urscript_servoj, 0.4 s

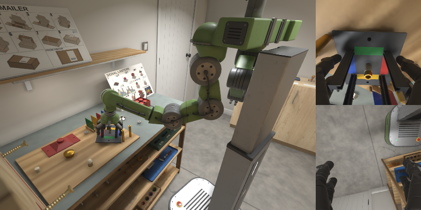R joints 72 -59 93 77 122 146 -41, 164 -463 90, 0 0 -100, 0 100 0, 126, tips 18 -74 147, 18 74 147, -18 74 147, -18 -74 147. L joints 41 -17 69 57 151 119 -21, 459 459 56, 29 -2 -96, 51 85 14, 103, tips 19 60 147, 18 -59 147, -18 -59 147, -18 59 147. Torso joints 742. Base. Camera -272 745 635, 66 -58 -48, -65 -76 3
servoj([1.2652, -1.0227, 1.6226, 1.3499, 2.1208, 2.5434, -0.7154]) # right
rq_move(0) # right
set_thumb([0.018, -0.074, 0.147]) # right
set_index([0.018, 0.074, 0.147]) # right
set_middle([-0.018, 0.074, 0.147]) # right
set_ring([-0.018, -0.074, 0.147]) # right
servoj([0.7156, -0.3009, 1.2097, 0.9909, 2.6397, 2.0818, -0.3685]) # left
rq_move(46) # left
set_thumb([0.019, 0.060, 0.147]) # left
set_index([0.018, -0.059, 0.147]) # left
set_middle([-0.018, -0.059, 0.147]) # left
set_ring([-0.018, 0.059, 0.147]) # left
set_torso([0.742])
set_base([0.000, 0.000, 0.0000])

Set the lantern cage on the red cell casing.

servoj([1.2651, -1.0230, 1.6217, 1.3508, 2.1210, 2.5428, -0.7149]) # right
servoj([0.7151, -0.2998, 1.1980, 0.9937, 2.6486, 2.0645, -0.3607]) # left
rq_move(63) # left
set_thumb([0.019, 0.055, 0.147]) # left
set_index([0.018, -0.055, 0.147]) # left
set_middle([-0.018, -0.055, 0.147]) # left
set_ring([-0.018, 0.055, 0.147]) # left
set_base([0.000, 0.000, -0.0001])
